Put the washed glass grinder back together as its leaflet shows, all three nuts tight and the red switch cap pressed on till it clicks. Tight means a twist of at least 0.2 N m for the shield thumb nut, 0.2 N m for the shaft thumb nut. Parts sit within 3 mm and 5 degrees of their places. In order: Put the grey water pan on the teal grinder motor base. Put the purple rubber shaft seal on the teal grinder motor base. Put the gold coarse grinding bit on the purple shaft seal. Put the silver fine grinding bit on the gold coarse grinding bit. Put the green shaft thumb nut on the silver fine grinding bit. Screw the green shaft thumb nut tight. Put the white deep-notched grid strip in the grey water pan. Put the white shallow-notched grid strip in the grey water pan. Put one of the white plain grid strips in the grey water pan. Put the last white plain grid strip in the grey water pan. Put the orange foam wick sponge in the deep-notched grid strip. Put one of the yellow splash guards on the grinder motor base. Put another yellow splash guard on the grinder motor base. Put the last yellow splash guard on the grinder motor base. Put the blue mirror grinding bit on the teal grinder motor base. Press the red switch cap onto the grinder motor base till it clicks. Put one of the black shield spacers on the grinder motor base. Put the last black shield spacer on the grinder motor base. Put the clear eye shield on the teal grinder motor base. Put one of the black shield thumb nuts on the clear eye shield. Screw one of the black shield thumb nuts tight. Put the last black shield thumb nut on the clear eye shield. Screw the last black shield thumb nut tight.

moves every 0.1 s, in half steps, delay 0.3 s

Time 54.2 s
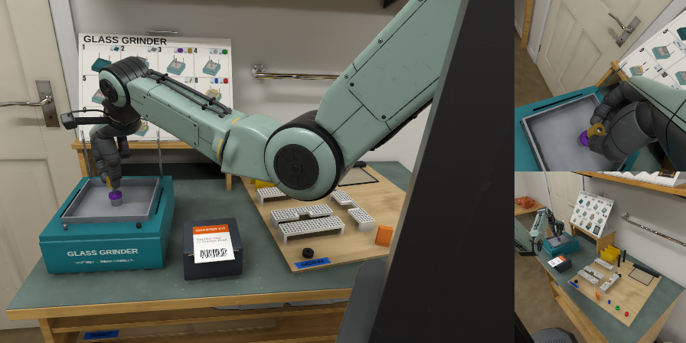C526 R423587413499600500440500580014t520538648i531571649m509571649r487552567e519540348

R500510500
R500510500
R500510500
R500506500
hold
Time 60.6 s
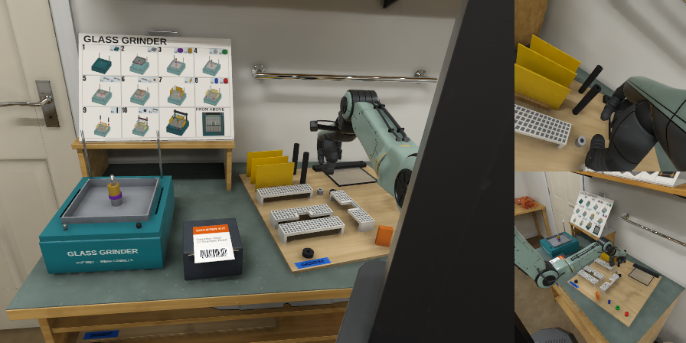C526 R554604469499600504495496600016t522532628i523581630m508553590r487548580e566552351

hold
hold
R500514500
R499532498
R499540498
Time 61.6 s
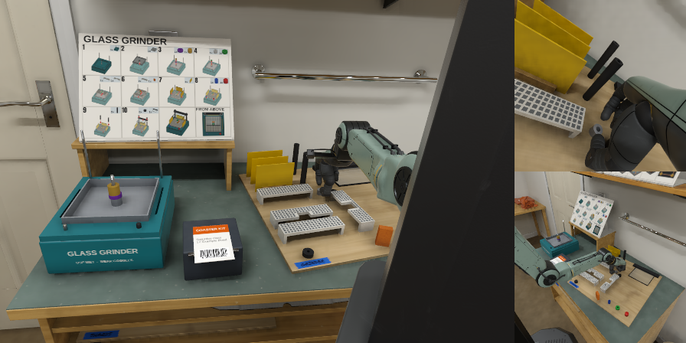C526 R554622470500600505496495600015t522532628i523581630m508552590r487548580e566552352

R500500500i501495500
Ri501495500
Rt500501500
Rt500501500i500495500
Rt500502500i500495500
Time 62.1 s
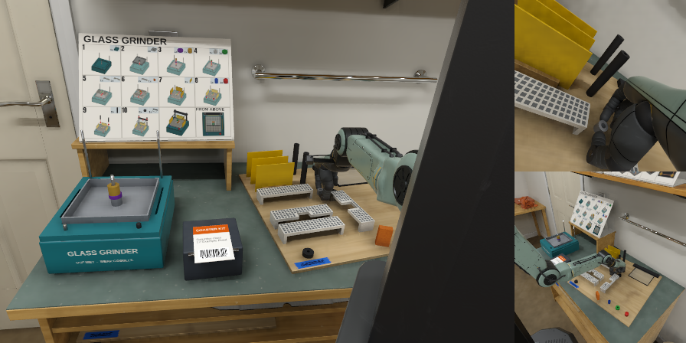C526 R554624470500600505496495600007t522537628i524575630m508552590r487548580e566552353

Rt500499500i500499500
Rt500502498i500498498m500500498r500500498
Rt501505497i501496497m500500496r500500496
Rt501507497i501495497
Rt501507498i501494498m500500496r500500496
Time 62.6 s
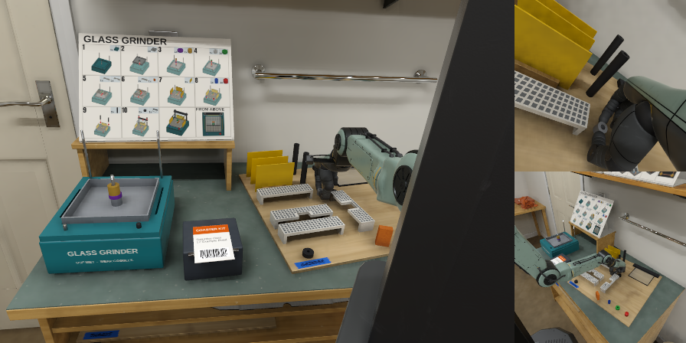C526 R554624470500600505496495600006t522537629i524572630m508552589r487548580e566552353

R500496500m500500496r500500497
R500480500i501494498r500500497
R500460500t501507498i501493498m500500496r500501497
R500438500m500500496r500501497
R499420498
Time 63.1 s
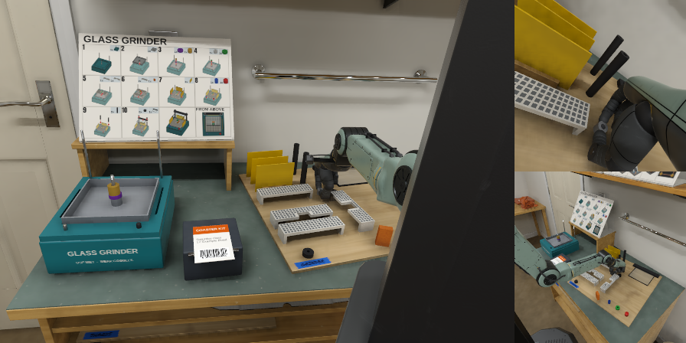C526 R554622470500600505496495600004t522539628i524571630m508552583r487548574e566552352

R493402493m500500497r500501497
R483394482499496498500
R460406462497492499500m500501498r500501498
R434428440498490501500r500501498
R420456426498488501500m500502498r500502499
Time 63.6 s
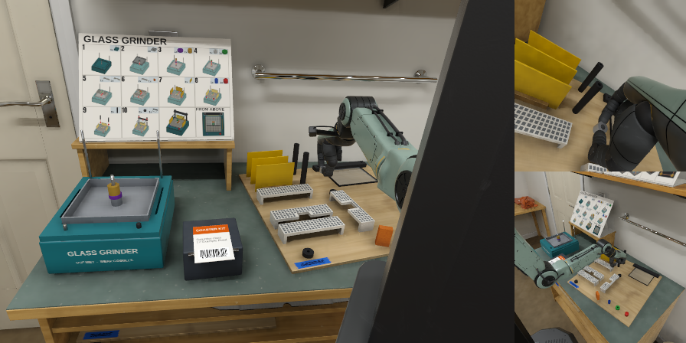C526 R552598468500600506495494600003t522539628i524571631m508552578r487550569e565553349

R413478419497486499500
R407488418497484499500
R404492420498484501500
R401492424498486501500
R398490429498484501500
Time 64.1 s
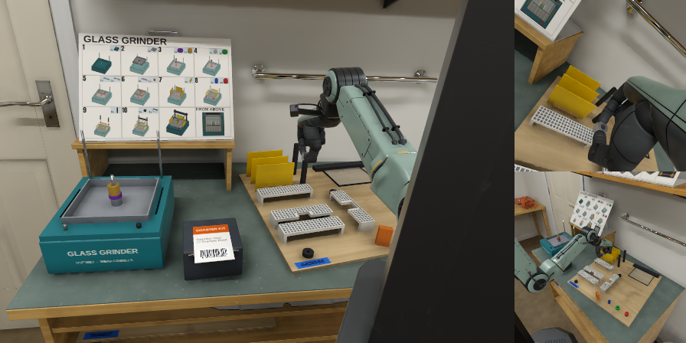C526 R531586448500600506483494598005t522539628i524571631m508554575r487552568e563556337

R395490435498484501500
R391492440497484502500
R388490447497484502500
R387490452498484501500
R383490457498484501500
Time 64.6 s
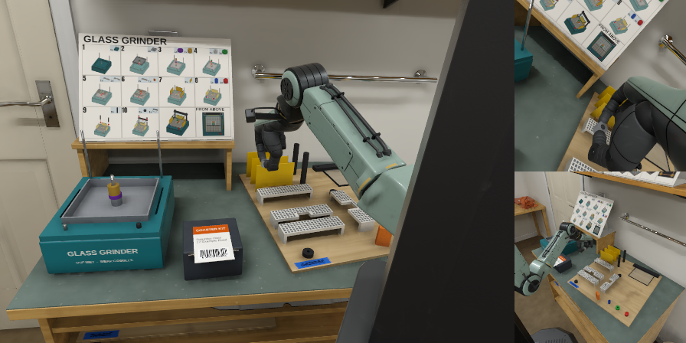C526 R502584429499600506469494595005t522539628i524571631m508554575r487552568e561557330

R382490463498484501500
R380488471499484503500
R379488477499484503500
R378488482498484501500
R377488488498486501500
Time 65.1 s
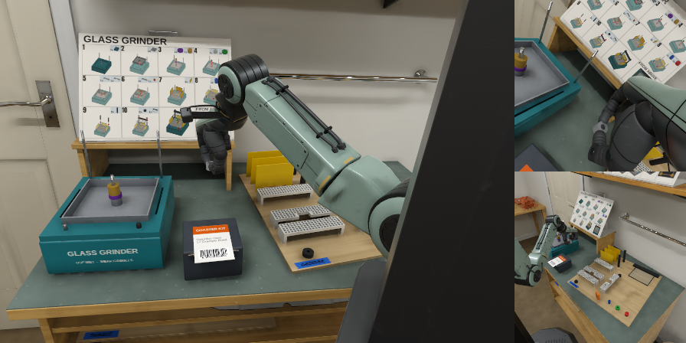C526 R474581419499600505457495590005t522539628i524571631m508554575r487552568e552555335

R377490492499486503500
R381492495499486503500
R396502495501488502500
R416514496501490502500
R446526498499492503500
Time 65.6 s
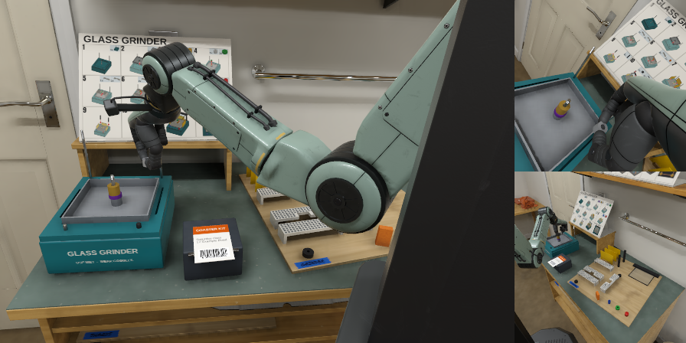C526 R440578415498600504445495583005t522539628i524571631m508554575r487552568e533548343

R473530499
R493522500
hold
R500500500501500502500
R500500500
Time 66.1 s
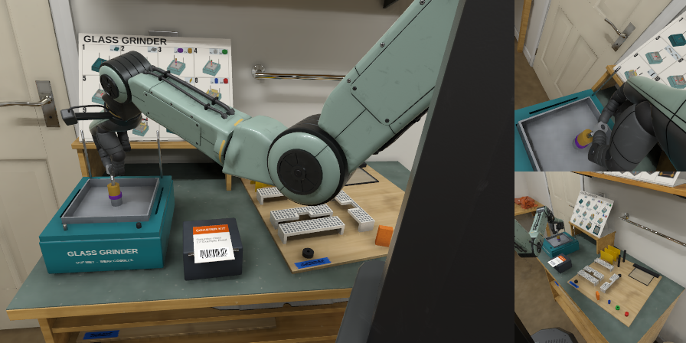C526 R423584414498600504440496580005t522539628i524571631m508554575r487552568e520541347

hold
R500502500
R498504501501500502500
R500506500
R502508499
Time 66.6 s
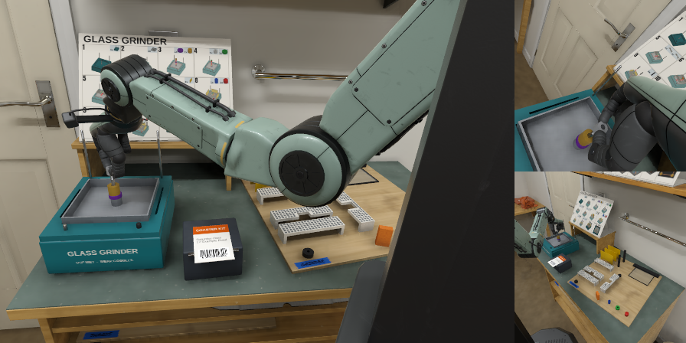C526 R423584414497600504440495580005t522539628i524571631m508554575r487552568e520542347

R500510500
R500510500
R500508500
R500510500
R500510500
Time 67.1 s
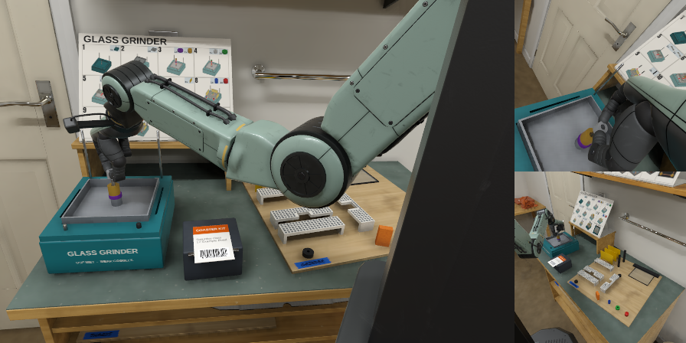C526 R423586414496600505440494579005t522539628i524571631m508554575r487552568e521542347

R500510500
R500508500
R500508500
R500510500
R500510500
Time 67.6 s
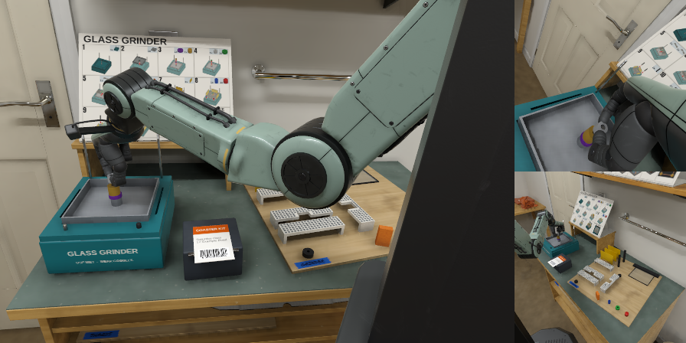C526 R423589414496600505440494579005t522539628i524571631m508554575r487552568e521542347

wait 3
R500500500t501504499i500497498
Rt500499500i500499500
Ri500501500
Rt500499500
Rt500499500i500501500
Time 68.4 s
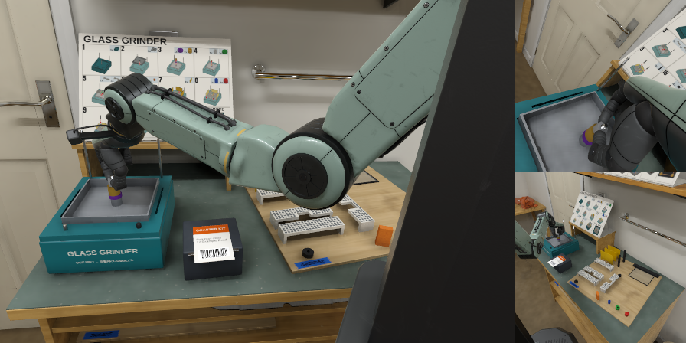C526 R423591414496600505440494579005t522538628i524571631m508554575r487552568e521542347

Ri500501500
Rt500495500i499505499m500500501r500500501
Rt501493500i499508499m500499506r500498505
Rt501496500i499506500m500499507r500499506
Rt501500500m500500507r500499506
R500490500t500502500m500500507r500499506
